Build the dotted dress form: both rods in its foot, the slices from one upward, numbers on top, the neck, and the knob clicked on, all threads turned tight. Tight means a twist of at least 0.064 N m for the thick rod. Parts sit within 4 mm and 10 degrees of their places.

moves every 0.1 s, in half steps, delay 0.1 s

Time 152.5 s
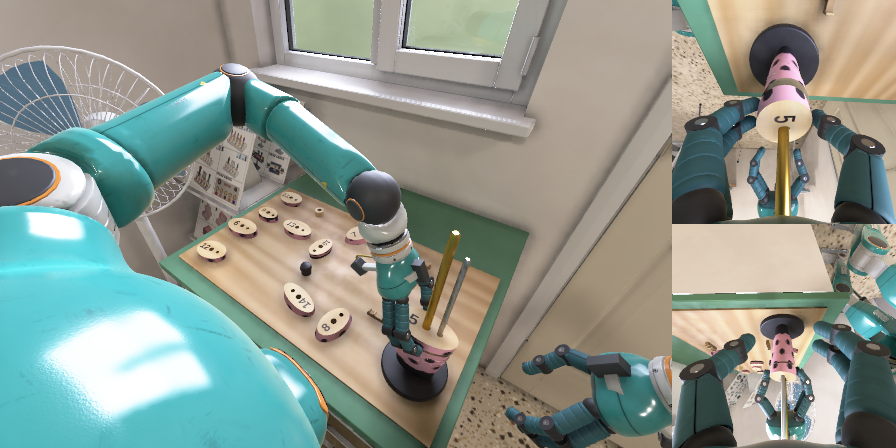C539 R564611293454584530444499417064t500459645i512540647m488540647e591550201 L532607320536590477558497582058t500538645i512466647m488460647e457536381

Li500493500
L498500502i500499500
L487498511
L469498522t500502500m500499500
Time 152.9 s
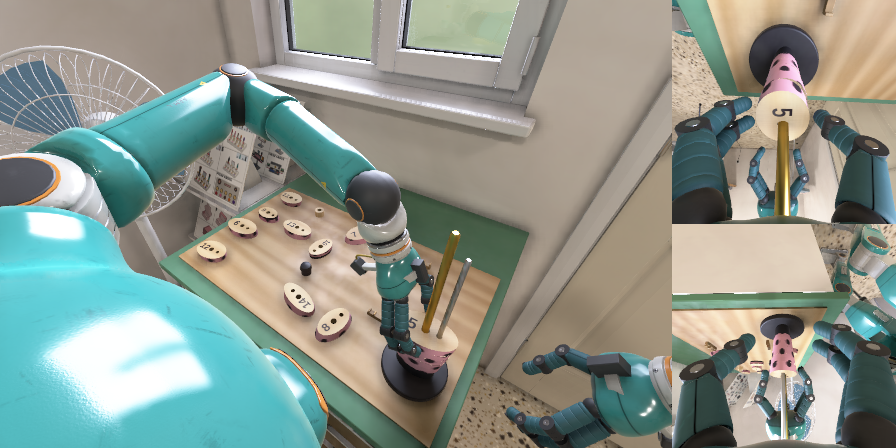C539 R564611293454583530444499417064t500459645i512540647m488540647e591550201 L532607320536590478558497582067t500542645i512457647m488459647e457536381

L446498543
L425500562502500504500t500501500e405482521
L412506577504500508500e393478515
L410512583507500510500e392482507
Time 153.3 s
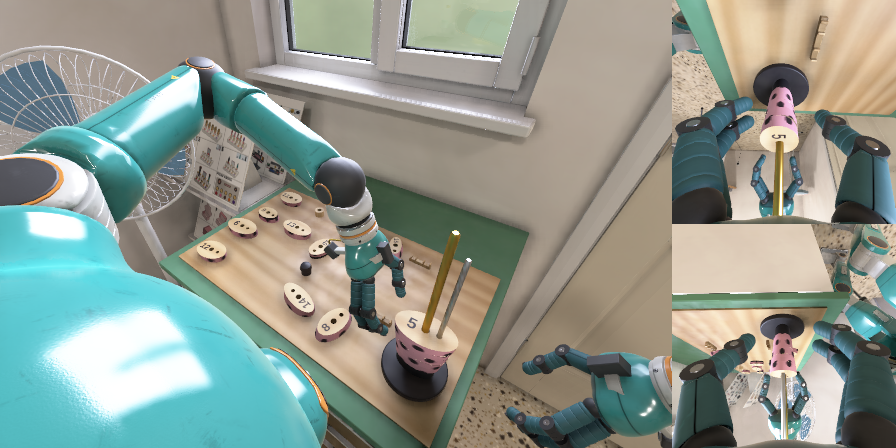C539 R564611293454583530444499417064t500459645i512540647m488540647e590550201 L518607331535591479558497582068t500544645i512458647m488458647e443534385

L412518587507500510500e394486499
L412520589507498512500e398486493
L414520586507498512500e407486487
L414520586507500512500
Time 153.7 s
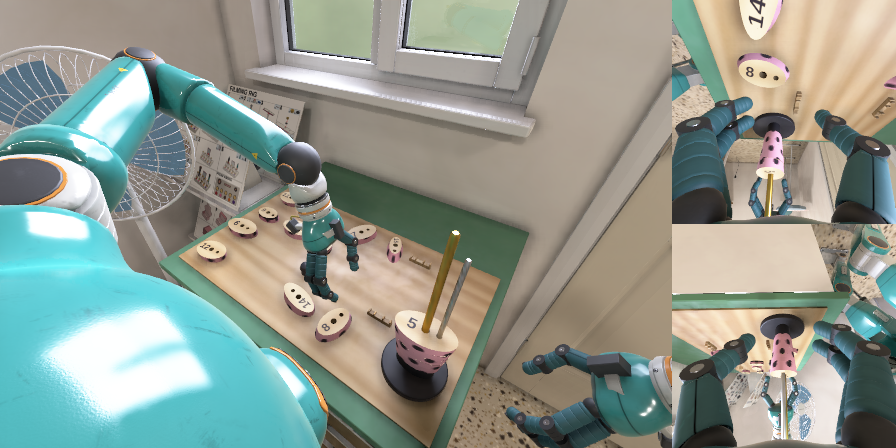C539 R564611293454583530444499417064t500459645i512540647m488540647e590550201 L498611350528595483557498582068t500544645i512458647m488458647e419530385

L414518588507500512500
L412520589507498512500
L412518591509498512500
L412518589507500510500
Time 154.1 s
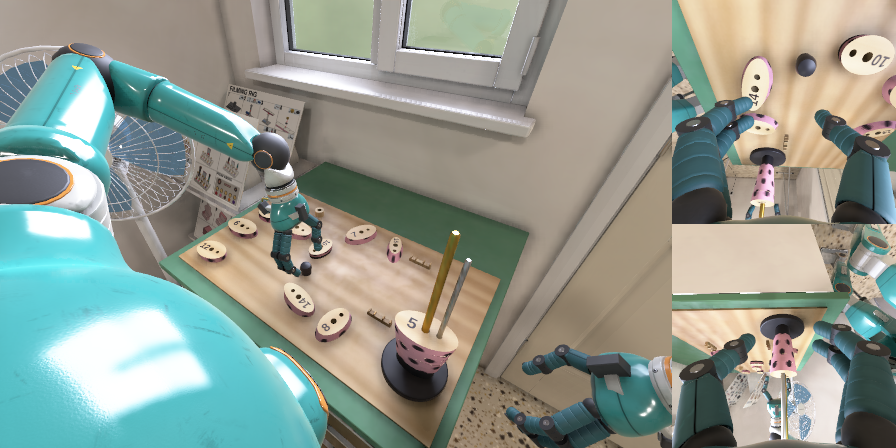C539 R564611293454583530444499417064t500459645i512540647m488540647e590550202 L476615372519597489557498582068t500544645i512458647m488458647e397528378

L414520588507500510500
L414520588509500512500
L412520589509498512500
L414518588507498512500
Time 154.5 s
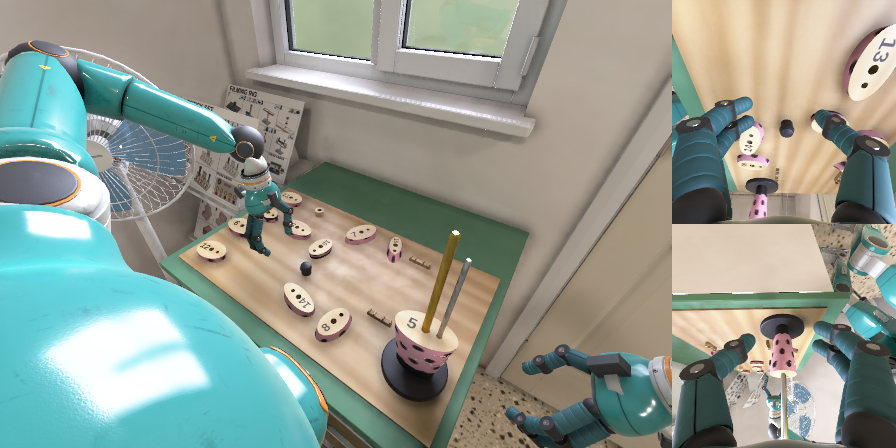C539 R564611293454583530444499417064t500459645i512540647m488540647e590550201 L459619389512599493557499582068t500544645i512458647m488458647e390526374

L414518588507500512500
L414522588509500512500
L418524582508498510500
L426526574507498510500
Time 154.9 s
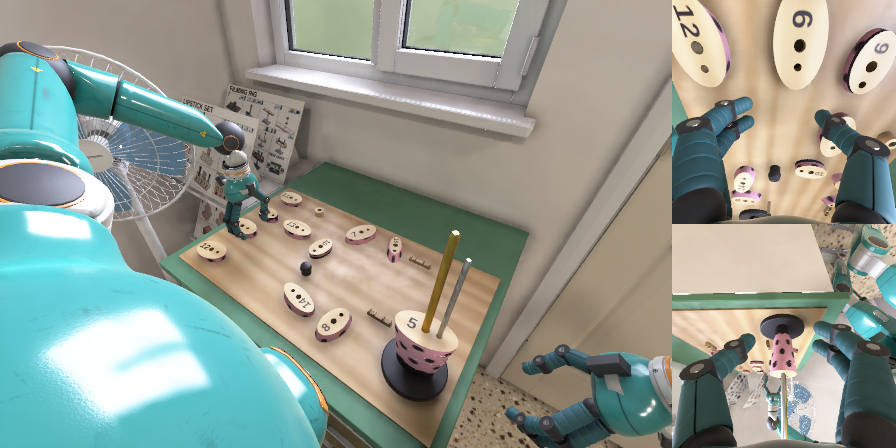C539 R564611293454583530444499417064t500459645i512540647m488540647e590550201 L440623408505600498556499583068t500544645i512458647m488458647e386526372

L447522555504500508500
L466516536504500504500
L483508517
L494502504502500502500
